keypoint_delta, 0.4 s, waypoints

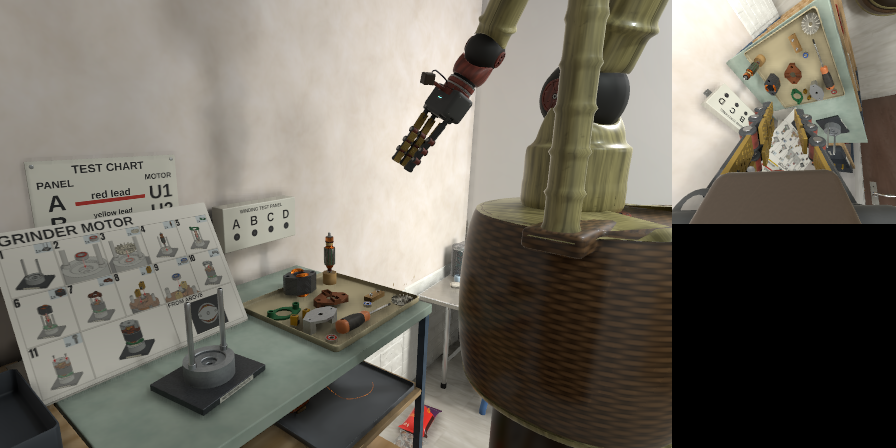R 167 69 976, -54 83 9, 32 31 -89, 31. Camera 440, 0 22 97, 100 0 0

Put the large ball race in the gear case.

R356441409575544481596526486
